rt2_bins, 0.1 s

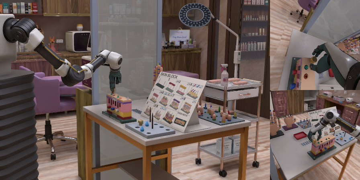R 552 -385 159, 0 -1 -100, 87 49 0, 34, tips 15 22 124, 24 71 126, 7 71 125, -10 40 66, -21 39 59. Base. Camera -1438 -1453 588, 89 41 -19, 42 -91 0

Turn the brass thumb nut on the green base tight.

0 128 128 128 128 128 160 180 128 131 129 128 123 128 128 125 129 128 128 128 128 128 128 128 128 128
